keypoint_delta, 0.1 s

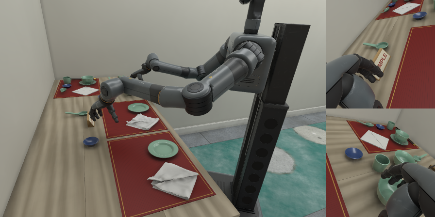R -169 452 1308, -10 97 -22, -84 3 54, 96, tips 17 -21 117, 30 114 119, 6 115 120, -19 115 116. L -253 462 863, 14 97 20, 88 -3 -47, 91, tips 17 12 122, 28 -96 125, 6 -97 125, -17 -97 121. Base. Camera 1319, 2 42 91, 100 -5 0

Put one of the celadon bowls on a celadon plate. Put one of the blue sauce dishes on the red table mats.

R473497519515507526509503515t500500500i500501500m500501500r500501499 L487502462481506487494503475t500492501i500500500m500501500r500501500 B500500500
